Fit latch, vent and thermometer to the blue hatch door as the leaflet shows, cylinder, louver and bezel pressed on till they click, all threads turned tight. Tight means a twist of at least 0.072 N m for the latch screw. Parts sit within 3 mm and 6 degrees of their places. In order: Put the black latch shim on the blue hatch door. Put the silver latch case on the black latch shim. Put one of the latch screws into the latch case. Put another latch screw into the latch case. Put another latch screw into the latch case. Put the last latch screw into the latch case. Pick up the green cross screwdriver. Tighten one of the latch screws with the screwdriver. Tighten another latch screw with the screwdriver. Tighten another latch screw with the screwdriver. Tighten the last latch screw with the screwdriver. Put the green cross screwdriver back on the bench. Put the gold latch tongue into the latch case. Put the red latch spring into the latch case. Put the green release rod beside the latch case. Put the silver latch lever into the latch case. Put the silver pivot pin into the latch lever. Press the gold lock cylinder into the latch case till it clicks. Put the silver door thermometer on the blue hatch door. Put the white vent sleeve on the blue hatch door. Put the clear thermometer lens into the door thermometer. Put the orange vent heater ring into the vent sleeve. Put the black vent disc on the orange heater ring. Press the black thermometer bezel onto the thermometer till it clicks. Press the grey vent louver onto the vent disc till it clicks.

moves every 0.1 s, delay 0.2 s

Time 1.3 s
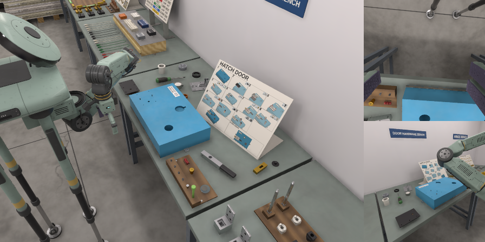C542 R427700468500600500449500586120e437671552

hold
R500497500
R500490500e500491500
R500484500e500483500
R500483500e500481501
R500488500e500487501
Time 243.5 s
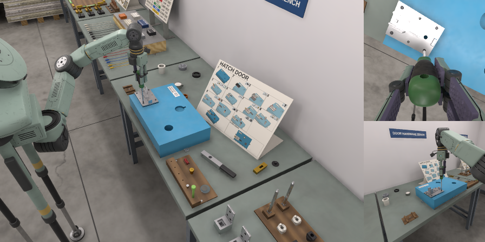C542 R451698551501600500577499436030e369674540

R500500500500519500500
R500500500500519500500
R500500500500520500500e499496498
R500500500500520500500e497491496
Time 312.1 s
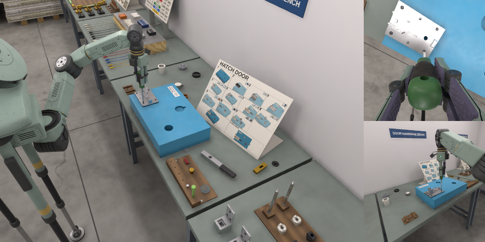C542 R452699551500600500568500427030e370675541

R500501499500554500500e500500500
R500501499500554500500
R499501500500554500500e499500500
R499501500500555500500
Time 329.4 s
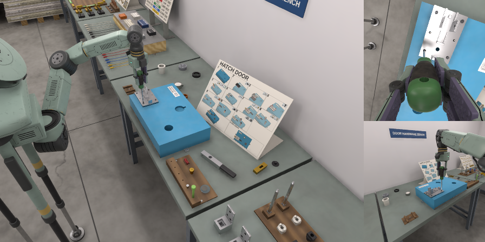C542 R452700550500600501574500568030e367668537

R500503500499508500500
R500503500499516500500
R500503500499518500500
R500503500499518500500
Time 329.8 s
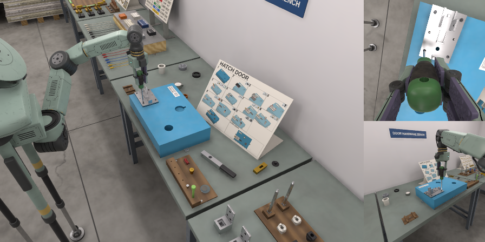C542 R451700551500600500580500561030e367669538

R500503500500519500500
R500503500500519500500
R500503500499519500500
R500503500499518500500
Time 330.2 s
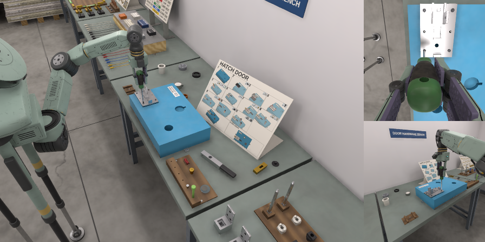C542 R451700551500600501593500536030e368671539

R500503500499518500500
R500503500499519500500
R500503500499519500500
R500503500499519500500
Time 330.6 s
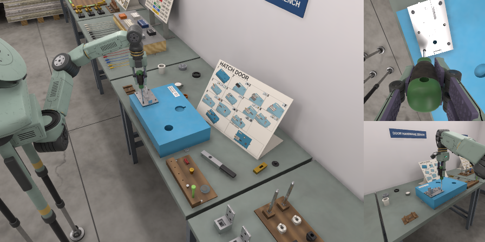C542 R451700551500600500600500510030e368673540

R500503500500518500500
R500503500500518500500
R500503500499519500500
R500503500499519500500e500502501
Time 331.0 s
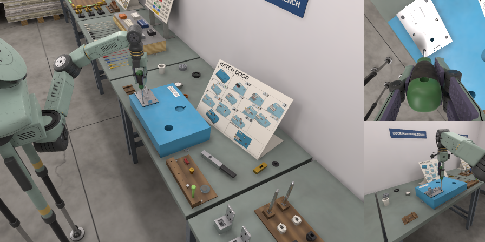C542 R451700551500600501598500482030e369674541

R500503500499519500500e497496498
R500503500499518500500
R500503500499518500500
R500503500499519501500
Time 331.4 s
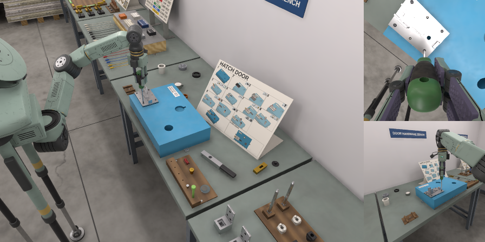C542 R451700551500600500591500458030e368674541

R500503500499519500500
R499503500499519500500
R500503500499519500500e499500500
R500500500500500500500e500500500
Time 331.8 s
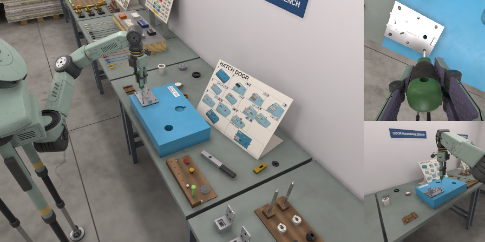C542 R451700551500600500576500435030e369675541

hold
hold
hold
hold
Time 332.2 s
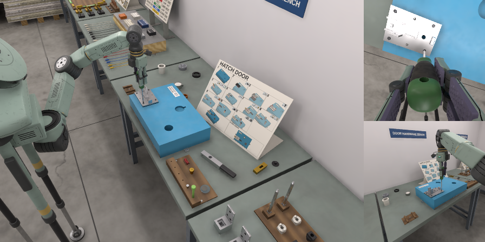C542 R451700551501600500572500430030e369676541

R500500500500501500500
R500502500500504500500
R500503501500508501500e499496498
R501503501499510501500e497491496
R500503501499510501500
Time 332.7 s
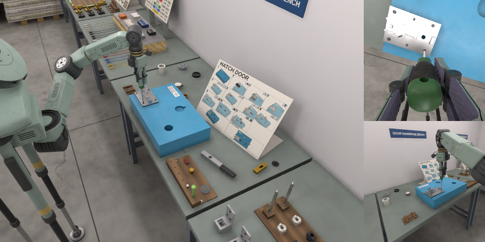C542 R451700551501600500569500427030e369676541

R500503500500507500500
hold
hold
R500497500
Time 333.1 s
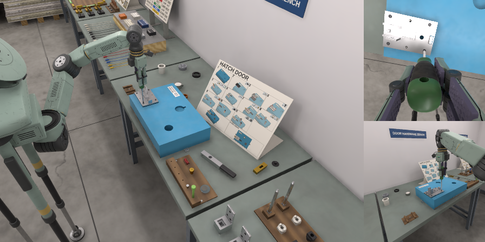C542 R451700551500600500560500420030e368673540

R501491501
R506487508500506500500
R512484514501511499500
R514494516501512500500
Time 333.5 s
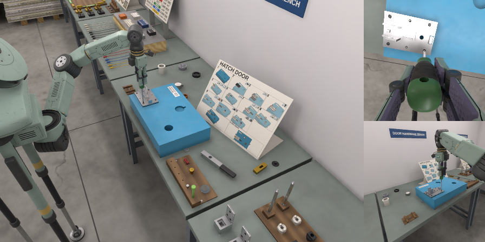C542 R452698552500600499559499419030e369673540

R512502515501510500500
R507506508501506500500
R502507502
R500505500
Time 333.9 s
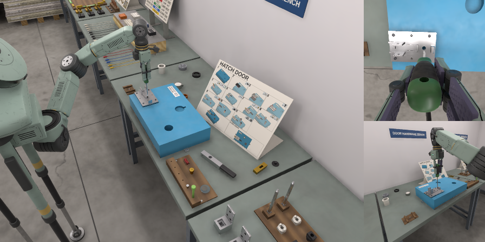C542 R457696558500600500545500411030e377673539

hold
hold
hold
R500503500
R500507500500499499500
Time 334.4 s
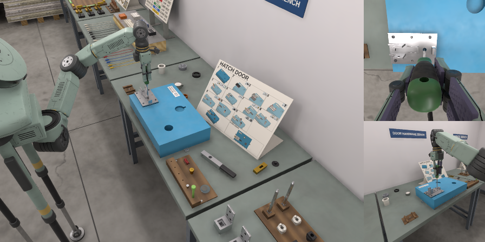C542 R457698558500600500544500410030e377674540

R500510500
R500511500
R500515500
R500519500
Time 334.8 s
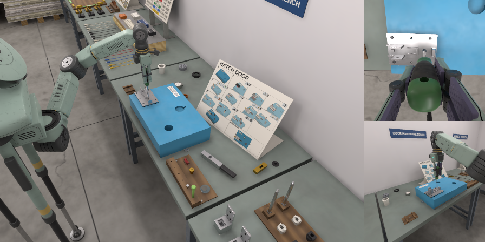C542 R457702558501600501545500411030e375676541

R500524500
R500526500
R500526500
R500525500
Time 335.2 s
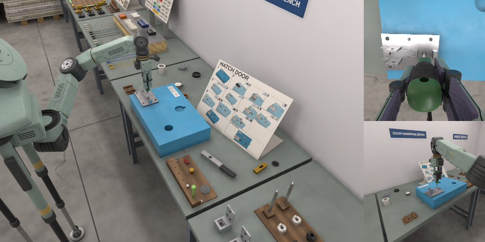C542 R457712558501600501545500411030e373680543

R500521500
R500517500
R500512500
R499508500500500500526
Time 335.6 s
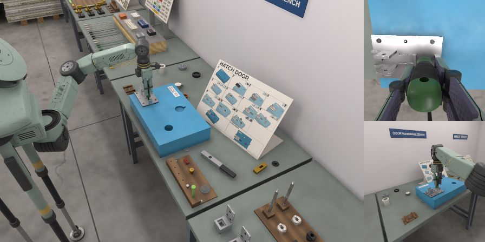C542 R457721558501600500545500411030e371684544

R499504500
hold
hold
hold
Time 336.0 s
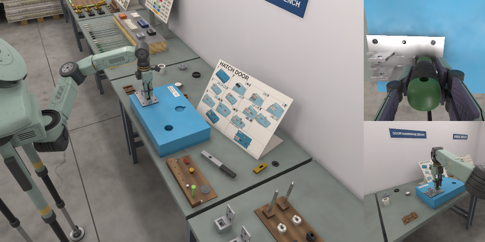C542 R457724558501600501545500411039e370686545

hold
hold
R500496500502500498500
R500493500504500494500
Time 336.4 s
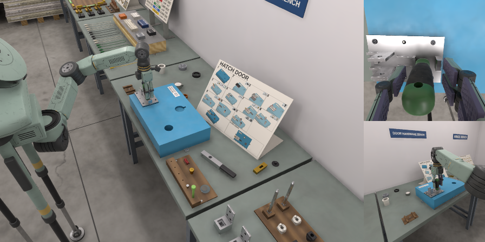C542 R457724558501600500545500411056e370686545

R500495500507500486500
R500499501510500480500
R500501501511500477500
R501500500511500476500
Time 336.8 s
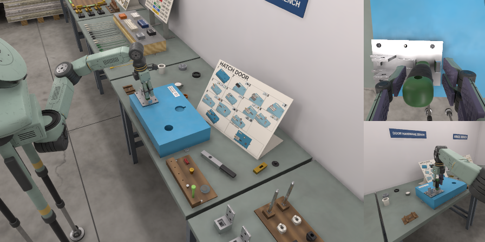C542 R457722558520597511545501411056e359688545

R501500500512500476500
R500501500512501476500
R500501500512501477500e462540492
R500500500512500477500
